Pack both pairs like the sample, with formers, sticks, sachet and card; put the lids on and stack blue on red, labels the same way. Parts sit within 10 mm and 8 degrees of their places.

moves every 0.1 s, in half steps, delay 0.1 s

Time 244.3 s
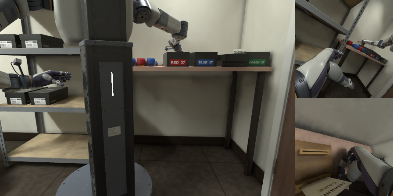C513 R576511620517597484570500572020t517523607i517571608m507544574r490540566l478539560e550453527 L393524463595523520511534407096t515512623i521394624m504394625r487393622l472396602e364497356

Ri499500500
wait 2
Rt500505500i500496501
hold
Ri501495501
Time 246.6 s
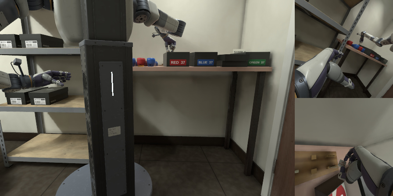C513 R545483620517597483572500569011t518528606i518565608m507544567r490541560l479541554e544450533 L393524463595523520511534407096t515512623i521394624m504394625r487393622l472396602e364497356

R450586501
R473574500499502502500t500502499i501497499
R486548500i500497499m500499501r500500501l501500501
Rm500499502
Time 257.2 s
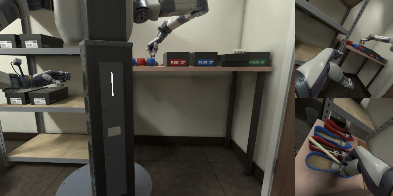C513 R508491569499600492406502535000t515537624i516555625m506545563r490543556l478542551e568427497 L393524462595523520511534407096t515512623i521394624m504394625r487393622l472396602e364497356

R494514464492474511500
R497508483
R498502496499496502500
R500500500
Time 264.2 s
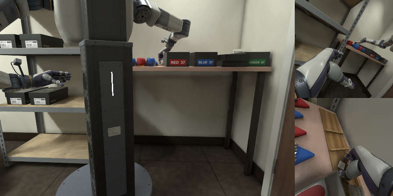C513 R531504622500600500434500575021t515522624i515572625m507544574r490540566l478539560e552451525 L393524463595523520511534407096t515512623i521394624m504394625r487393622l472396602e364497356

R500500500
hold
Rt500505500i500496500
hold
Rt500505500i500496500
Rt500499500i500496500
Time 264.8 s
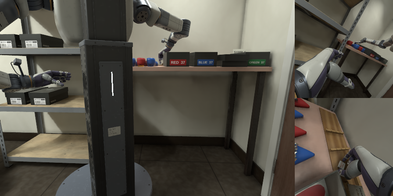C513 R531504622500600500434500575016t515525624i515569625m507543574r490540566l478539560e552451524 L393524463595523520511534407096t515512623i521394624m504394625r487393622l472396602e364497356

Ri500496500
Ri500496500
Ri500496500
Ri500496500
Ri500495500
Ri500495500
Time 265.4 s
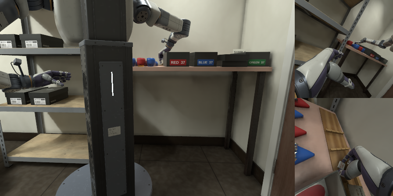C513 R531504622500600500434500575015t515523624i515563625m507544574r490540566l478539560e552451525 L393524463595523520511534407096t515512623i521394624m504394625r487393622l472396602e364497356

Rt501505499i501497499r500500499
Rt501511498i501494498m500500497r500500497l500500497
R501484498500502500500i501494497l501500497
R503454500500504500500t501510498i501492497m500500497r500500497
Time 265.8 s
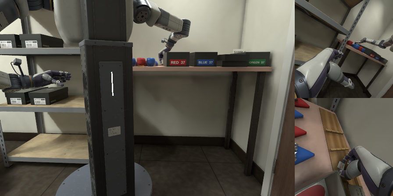C513 R531504622500600500434500575013t515524624i516561625m507544574r490540565l478539559e552451525 L393524463595523520511534407096t515512623i521394624m504394625r487393622l472396602e364497356

R507428493500518500500m500500497r500500497l501501497
R515420486500542500500i501492498m500500497
R523428477500560500500m500500497r500500497
R526442477500568500500m500500497r500500497l500500498
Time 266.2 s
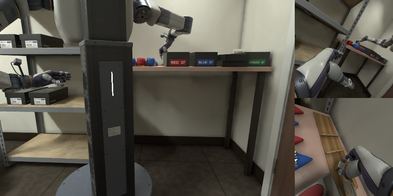C513 R532492620500600500445500583012t515525624i515561625m507544569r490540561l479540555e556446521 L393524463595523520511534407096t515512623i521394624m504394625r487393622l472396602e364497356

R525454476500568500500
R525458479500570500500m500500497r500501497l500500498
R526460477502570501500
R526458477500570503500t500508499m500500497l500501498
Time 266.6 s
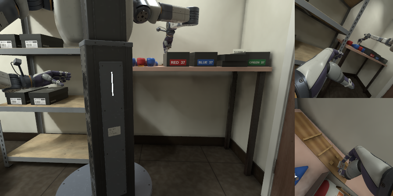C513 R537482616501600500489500599012t515526624i515561625m507544566r490540558l479540553e562437512 L393524463595523520511534407096t515512623i521394624m504394625r487393622l472396602e364497356

R525458476499570502500
R525458476499570502500m500501498r499501499l500501499
R523460477500570500500
R526460477500570500500
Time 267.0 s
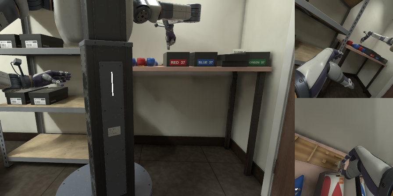C513 R543473611500600500537500593012t515525624i515561625m507544563r490541557l478541551e563434510 L393524463595523520511534407096t515512623i521394624m504394625r487393622l472396602e364497356

R526468477498570499500t501509498r500502499
R526482477497568500500
R525504476497570500500
R525530476499570502500
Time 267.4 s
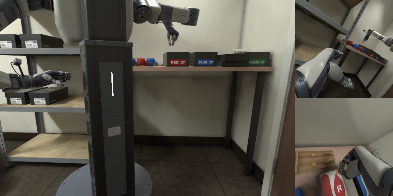C513 R548466606500600501576499565013t515526624i515561625m507545563r490543556l478541551e561438514 L393524463595523520511534407096t515512623i521394624m504394625r487393622l472396602e364497356

R523552477499568502500
R525568479497568500500e488520521
R522564479498560499500
R516550484498546499500
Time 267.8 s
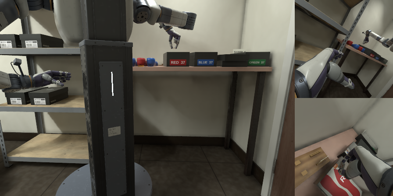C513 R553475601500600500597500523013t515526624i515561625m507545563r490543556l478541551e558442519 L393524463595523520511534407096t515512623i521394624m504394625r487393622l472396602e364497356

R510532490500528500500
R503516495500514500500
R501504498
hold
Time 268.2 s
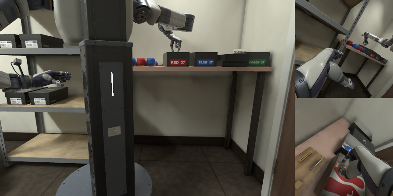C513 R556482599500600500600500500013t515526624i515561625m507545563r490543556l478541551e557444520 L393524463595523520511534407096t515512623i521394624m504394625r487393622l472396602e364497356

hold
R503522500
R504548501
R504568501
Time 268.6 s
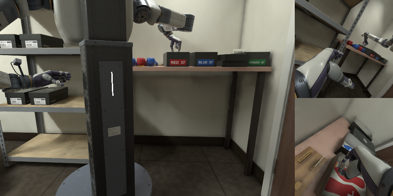C513 R556485599500600500600500500013t515526624i515561625m507545563r490543556l478541551e557445520 L393524463595523520511534407096t515512623i521394624m504394625r487393622l472396602e364497356

R502572501
R500572500
R498568499
R500554500
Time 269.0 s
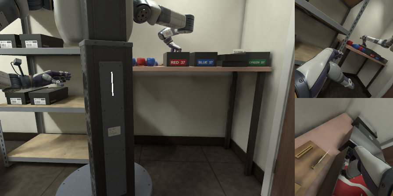C513 R556499599500600500600500500013t515526624i515561625m507545563r490543556l478541551e557446520 L393524463595523520511534407096t515512623i521394624m504394625r487393622l472396602e364497356

R500536500
R500518500
hold
hold
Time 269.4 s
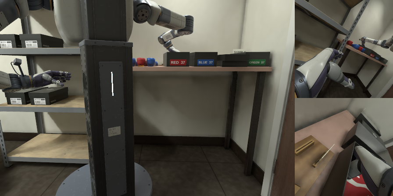C513 R556506599500600500600500500013t515526624i515561625m507545563r490543556l478541551e556448520 L393524463595523520511534407096t515512623i521394624m504394625r487393622l472396602e364497356

hold
Rt500504499i500496499
Rt500501500i500499500
Rt500498500i500502500
Rt500496500i500504500
Rt500496500i500504500
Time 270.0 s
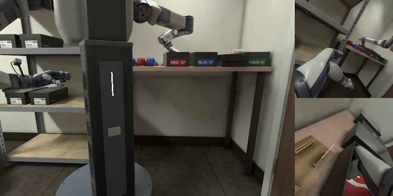C513 R556506599500600500600500500015t515524625i515563626m507545563r490543556l478541551e556448520 L393524463595523520511534407096t515512623i521394624m504394625r487393622l472396602e364497356

Ri500504500m500500501
Rt501501500i500504500m500499505r500499502l501498503
Rm500498507r500498506l501498505
R500496500t500503500m500498508r500498504l500499504
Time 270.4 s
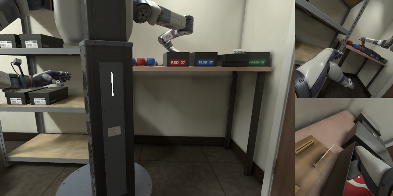C513 R556506599500600500600500500020t515522625i515568626m507544566r490543557l479540552e556448520 L393524463595523520511534407096t515512623i521394624m504394625r487393622l472396602e364497356

R500490500m499500506r500498506l500500502
R499484502m499500502r500499505l500500502
R497482500500498500500m500500502
R483484500503494500500m500500502r500500502
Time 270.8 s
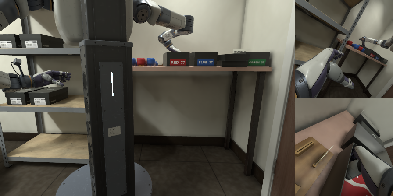C513 R556504599500600500600500500017t515524625i515570626m506543572r490540564l478539556e557447520 L393524463595523520511534407096t515512623i521394624m504394625r487393622l472396602e364497356

R462488498507490500500r500500501l500500502
R446496496509488501500m500501501r500500501
R440502494510486503500
R452510495509488501500l501500501
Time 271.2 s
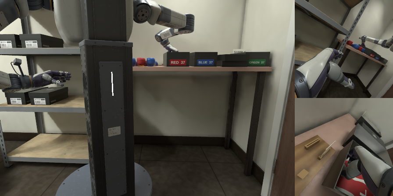C513 R548502599500600505600500507017t515524625i515570626m506543574r490540566l478539558e557446519 L393524463595523520511534407096t515512623i521394624m504394625r487393622l472396602e364497356

R472516498504492501500
R490518500502496501500
R499516502
R503510500
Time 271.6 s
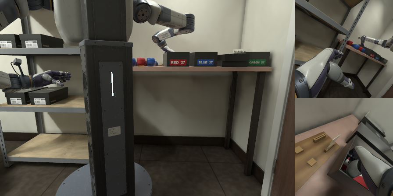C513 R543505598499600508599500512018t515524625i515570626m506543574r490540566l479539559e558446519 L393524463595523520511534407096t515512623i521394624m504394625r487393622l472396602e364497356

R506506499
R513502499
R524500500
R534498500
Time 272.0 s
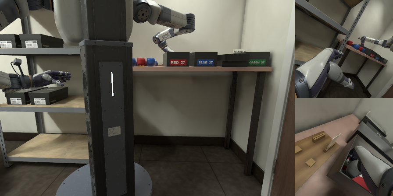C513 R545506598499600508599500512018t515524625i515570626m506543574r490540566l479539559e558446518 L393524463595523520511534407096t515512623i521394624m504394625r487393622l472396602e364497356

R539500501
R534500500
R530500499
R520498499
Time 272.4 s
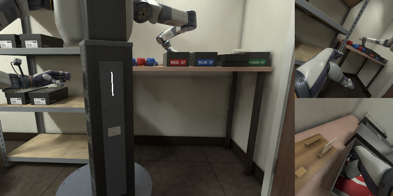C513 R552506598499600508599500512018t515524625i515570626m506544574r490540566l479539559e560443516 L393524463595523520511534407096t515512623i521394624m504394625r487393622l472396602e364497356

R510500500
hold
R500500500
hold
R498496499t500506500i500495500
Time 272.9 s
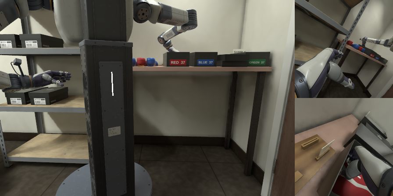C513 R554506598499600508599500512018t515524625i515570626m506544574r490540566l479539559e560441515 L393524463595523520511534407096t515512623i521394624m504394625r487393622l472396602e364497356

R491476496
R482450494i500494500
R482416494t500501500i500498500
R485394497500496500500t501510497i501489497m500500499r500500499l500500499
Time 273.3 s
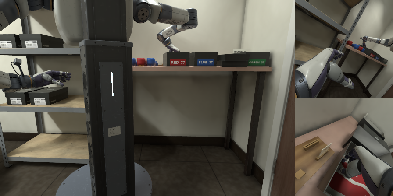C513 R552499598499600508599500512009t515530625i515564626m506544574r490540566l479539559e561440515 L393524463595523520511534407096t515512623i521394624m504394625r487393622l472396602e364497356

R491396509500480497500t500503500i500498500m499500500r499500500l500500501
R495416521498460496500t501508498i501491498m500500499r500500499l500500499
R498452533497444493500t499496501i499503501m500500501r500500501l500500501
R501474540497436493500t499497501
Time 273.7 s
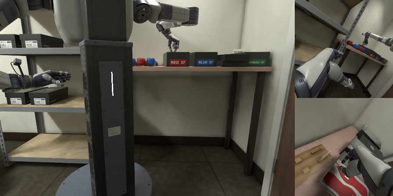C513 R550480600499600507596499529000t516536623i516557624m506544574r490540566l479539559e561437513 L393524463595523520511534407096t515512623i521394624m504394625r487393622l472396602e364497356

R503488541497434493500t499496501e509484484
R503488541499434494500e509488484
R503488541502434494500
R503488541503434492500
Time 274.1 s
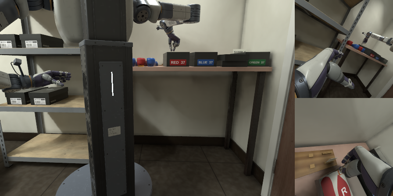C513 R550477608501600506572496569005t515532624i516561625m506544575r490540567l478539560e563435511 L393524463595523520511534407096t515512623i521394624m504394625r487393622l472396602e364497356

R502494538503436492500
R503500537502438494500
R504518530503450495500
R502532521504464498500
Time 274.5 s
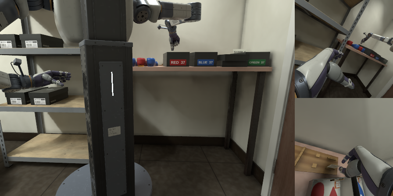C513 R551476616503600507536492593005t515532624i516561625m506544575r490540567l478539560e564433509 L393524463595523520511534407096t515512623i521394624m504394625r487393622l472396602e364497356

R500528510503482500500
R499512504
hold
hold
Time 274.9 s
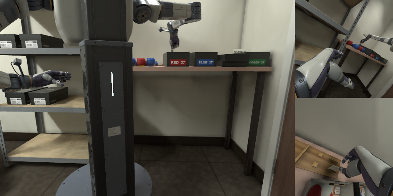C513 R551480618502600509525490596005t515532624i516561625m506544575r490540567l478539560e564433509 L393524463595523520511534407096t515512623i521394624m504394625r487393622l472396602e364497356

R500500500
R500512500
R500534503
R499546502
R500544500498498499500
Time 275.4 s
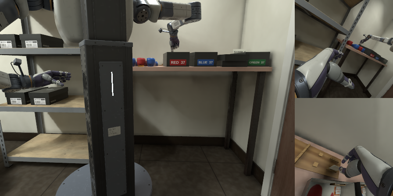C513 R551483618502600510525490596005t515532624i516561625m506544575r490540567l478539560e564433509 L393524463595523520511534407096t515512623i521394624m504394625r487393622l472396602e364497356

R500526500
R500512500500500500500
hold
hold
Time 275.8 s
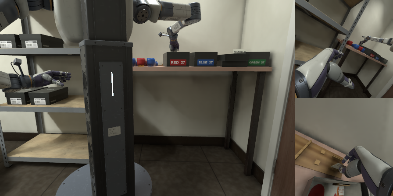C513 R551489618503600509525491596005t515532624i516561625m506544575r490540567l478539560e563434510 L393524463595523520511534407096t515512623i521394624m504394625r487393622l472396602e364497356

Rt500505500i500496500
hold
Ri500496500
Rt500504500i500495500
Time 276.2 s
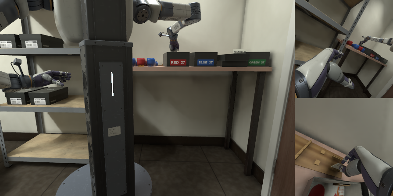C513 R551489618502600509525491596000t515536624i516557625m506544575r490540567l478539560e563434510 L393524463595523520511534407096t515512623i521394624m504394625r487393622l472396602e364497356

Rt500504500
Rt500504500i501495500
R500496500t500504500
R501468498t500502499i500497499r500500499
